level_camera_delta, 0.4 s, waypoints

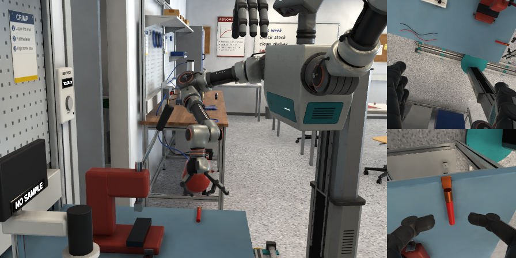R 33 541 1341, 6 95 -29, 99 -8 -6, 44, tips 0 -32 129, 23 102 129, 0 30 130, -23 102 129. L 114 -43 887, 0 100 0, -14 0 99, 126, tips 0 76 145, 23 -74 147, 0 -74 147, -23 -74 147. Base. Camera 603, 0 21 98, 100 -2 0

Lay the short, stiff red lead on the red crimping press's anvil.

R501507500500500500493t500505500i500501499m500496500r500501499 L500500500 B500499500
